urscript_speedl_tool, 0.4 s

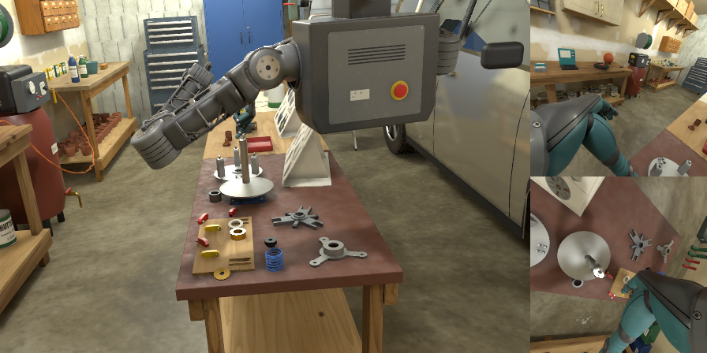R -149 407 1668, -84 53 -14, 53 71 -47, 72, tips 15 -12 123, 15 106 124, 6 44 74, -10 40 66. L -274 362 1685, 19 74 64, 96 1 -30, 96, tips 15 12 123, 21 -106 124, 4 -106 125, -13 -107 122. Base. Camera 704, -2 34 94, 100 6 0

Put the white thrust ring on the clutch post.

speedl(in_tool([-0.212, 0.033, 0.135, 0.59, 0.09, 1.70]), a=5) # right
rq_move(65) # right
set_thumb([0.000, 0.000, 0.000]) # right
set_index([0.000, 0.000, 0.000]) # right
set_middle([0.000, 0.000, 0.000]) # right
set_ring([0.000, 0.000, 0.000]) # right
speedl(in_tool([0.000, 0.000, 0.000, 0.00, 0.00, 0.00]), a=5) # left
rq_move(0) # left
set_thumb([0.000, 0.000, 0.000]) # left
set_index([0.000, 0.000, 0.000]) # left
set_middle([0.000, 0.000, 0.000]) # left
set_ring([0.000, 0.000, 0.000]) # left
set_base([0.000, 0.000, 0.000])
